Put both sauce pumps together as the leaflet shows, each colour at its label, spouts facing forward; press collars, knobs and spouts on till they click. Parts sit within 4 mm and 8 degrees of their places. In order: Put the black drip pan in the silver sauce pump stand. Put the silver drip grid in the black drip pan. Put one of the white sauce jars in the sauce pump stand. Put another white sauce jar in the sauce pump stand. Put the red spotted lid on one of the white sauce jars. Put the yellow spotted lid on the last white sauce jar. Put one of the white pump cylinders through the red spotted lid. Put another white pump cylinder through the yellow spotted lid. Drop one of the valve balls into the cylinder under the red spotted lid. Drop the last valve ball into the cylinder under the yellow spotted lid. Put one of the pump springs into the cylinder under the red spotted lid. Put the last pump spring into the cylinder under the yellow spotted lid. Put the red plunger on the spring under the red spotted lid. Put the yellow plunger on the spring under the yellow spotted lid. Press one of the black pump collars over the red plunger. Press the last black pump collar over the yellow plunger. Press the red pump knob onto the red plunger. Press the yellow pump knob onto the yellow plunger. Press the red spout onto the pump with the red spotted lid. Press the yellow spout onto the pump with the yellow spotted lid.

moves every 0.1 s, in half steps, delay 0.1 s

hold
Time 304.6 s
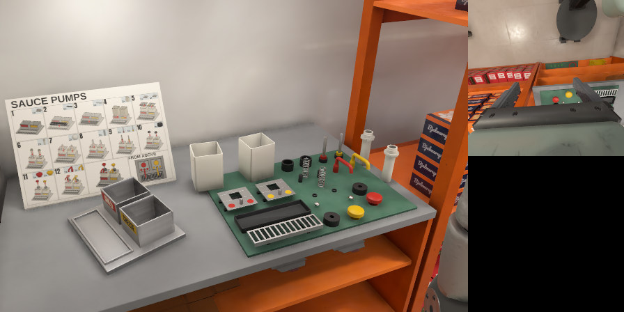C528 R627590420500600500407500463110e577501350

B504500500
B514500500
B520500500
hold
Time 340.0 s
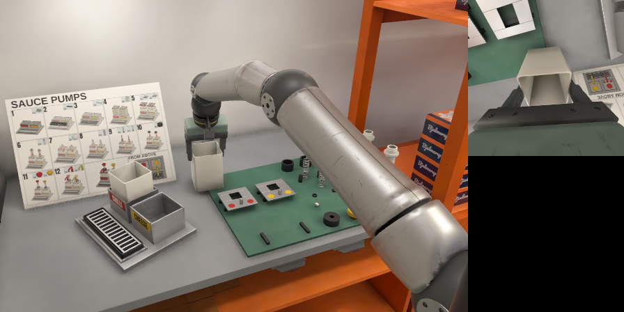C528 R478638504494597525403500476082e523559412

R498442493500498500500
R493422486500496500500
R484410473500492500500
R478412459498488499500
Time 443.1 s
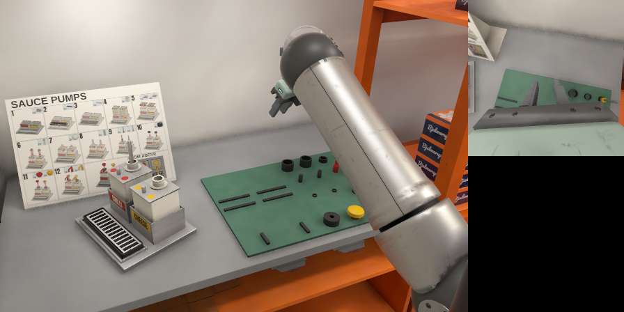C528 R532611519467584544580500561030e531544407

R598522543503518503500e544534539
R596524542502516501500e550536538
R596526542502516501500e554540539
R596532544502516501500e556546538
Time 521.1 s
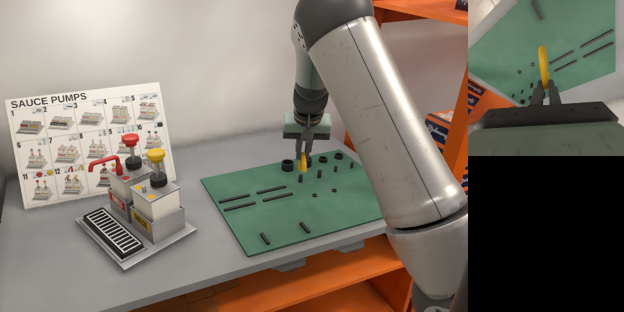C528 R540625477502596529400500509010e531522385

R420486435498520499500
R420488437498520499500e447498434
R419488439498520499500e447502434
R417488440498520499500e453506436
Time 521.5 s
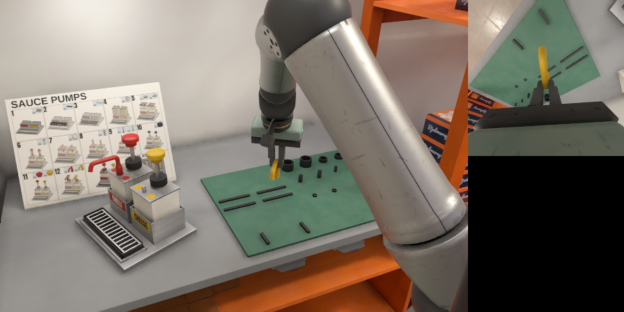C528 R522621462507596527403500524010e520520370

R417488440498520499500e456508439
R416488442500520500500e458512441
R415488446500520500500
R412490450498522499500
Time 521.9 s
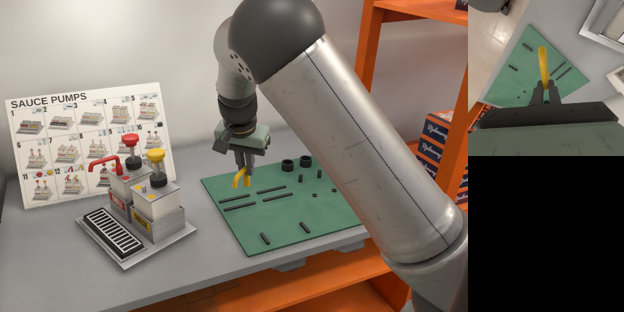C528 R503618449511596526408500539010e510521355

R410490451498522499500
R407490454500520500500
R407490461499520502500
R403490468498520501500e460542479
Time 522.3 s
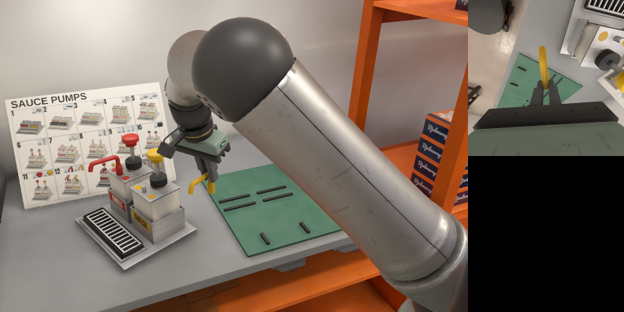C528 R483616438515596523416501554010e501527345

R401490476498520499500
R399492492500520500500
R404494512499518502500
R414498535499512502500
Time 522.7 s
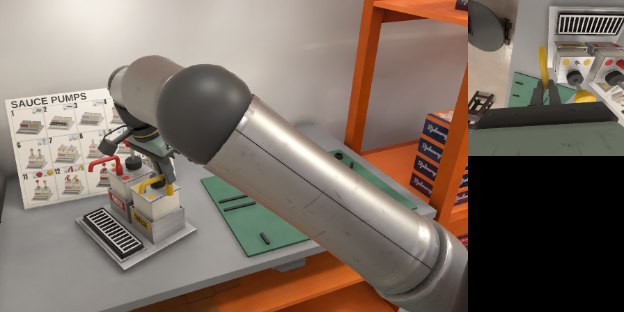C528 R461614435519596520426501567010e492537344

R431498550499508502500
R456500548
R478502536
R490500520
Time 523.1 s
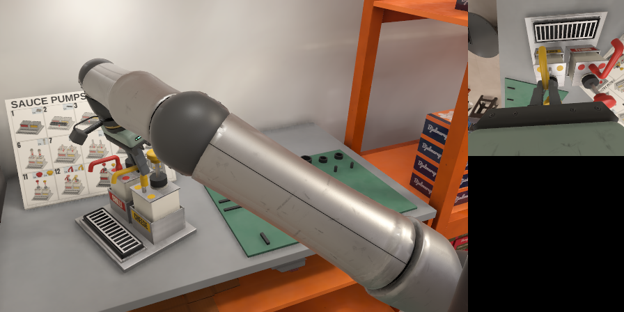C528 R447614444519596518429501571010e487549357

R498500508500500500500
hold
hold
R501504502
R499510502
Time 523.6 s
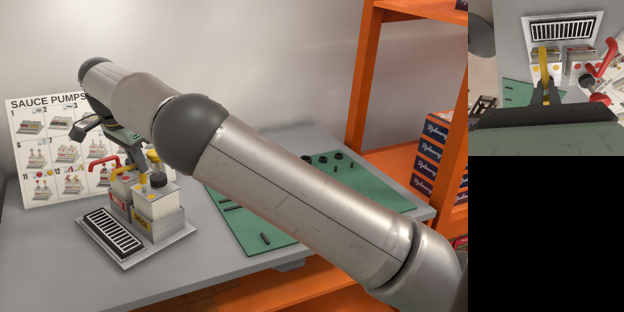C528 R447614445519596518429501571010e487551360

R499516502
R500516500
R500514500
R500510500
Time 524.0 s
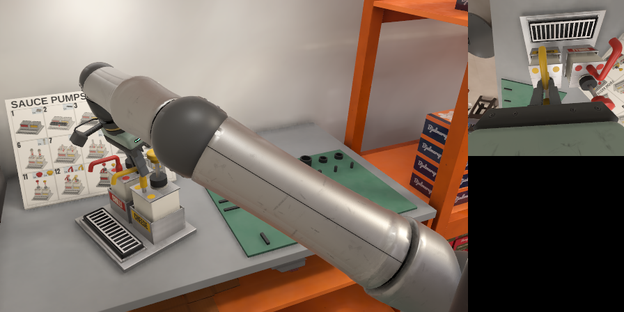C528 R447617445519596518429501571010e486552360

R500506500
hold
R500500500
hold
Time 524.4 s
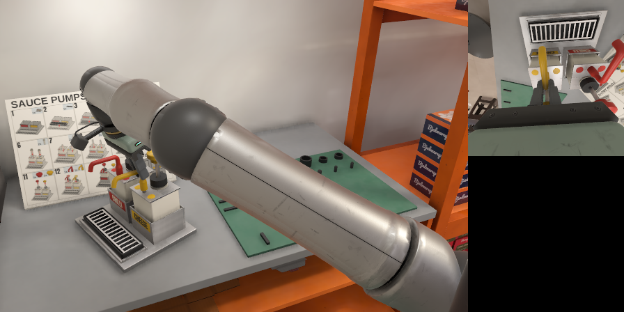C528 R447618445519596518429501571010e486553360

hold
R500506500
R500514500
R500518500
R500518500
R500520500
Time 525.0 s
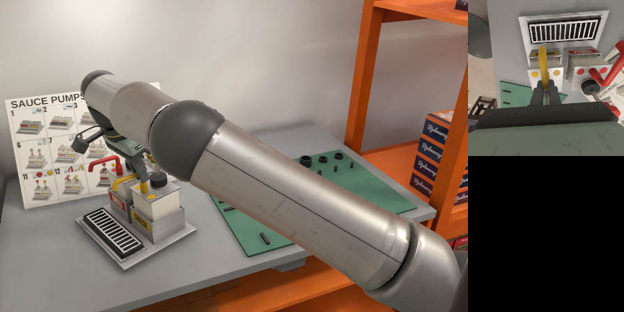C528 R447620445519596518429501571010e486553360

R500526500
hold
hold
R501518502
R502512501
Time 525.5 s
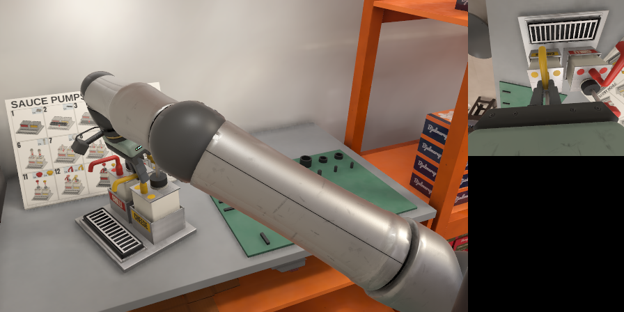C528 R447620445519596519429500571010e486553360

R502506501
R500502500
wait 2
R501502502
R503502503
hold
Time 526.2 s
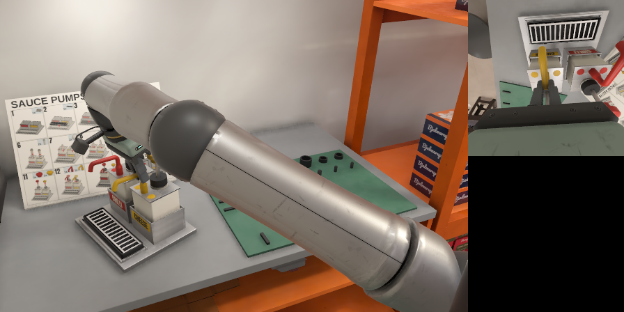C528 R447620445519596518429501571010e486553360

R504502501
hold
hold
R503502503501502498514
